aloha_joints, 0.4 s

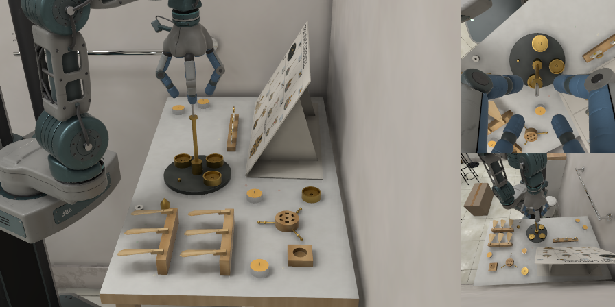R joints 1 -75 -4 102 2 82 35, 314 292 239, 1 0 -100, 80 60 1, 59, tips 0 -39 157, 39 0 157, 0 39 157, -39 0 157. Torso joints 577. Base. Camera 1058 -693 803, -47 72 -52, 85 53 -3
[0.016, -1.311, -0.068, 1.773, 0.039, 1.434, 0.607, 0.37, 0.000, -0.039, 0.157, 0.039, 0.000, 0.157, 0.000, 0.039, 0.157, -0.039, 0.000, 0.157, 0.577, 0.000, 0.000, 0.000]

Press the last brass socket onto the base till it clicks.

[0.100, -1.124, 0.120, 1.667, 0.017, 1.354, 0.131, 0.37, 0.000, -0.039, 0.157, 0.039, 0.000, 0.157, 0.000, 0.040, 0.157, -0.039, 0.000, 0.157, 0.577, 0.000, 0.000, 0.000]
